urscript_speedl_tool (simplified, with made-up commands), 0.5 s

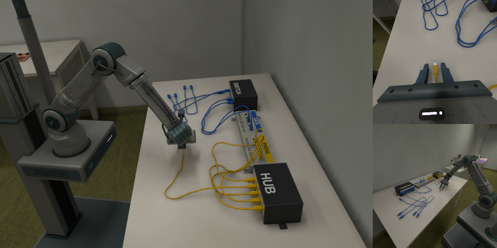R -80 782 1097, -2 67 74, 100 1 2, 30. Base. Camera 816, -4 54 84, 100 8 0

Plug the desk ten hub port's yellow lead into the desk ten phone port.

speedl(in_tool([-0.024, 0.002, 0.022, 0.00, 0.00, 0.00]), a=5)
rq_move(185)
set_base([0.000, 0.000, 0.000])
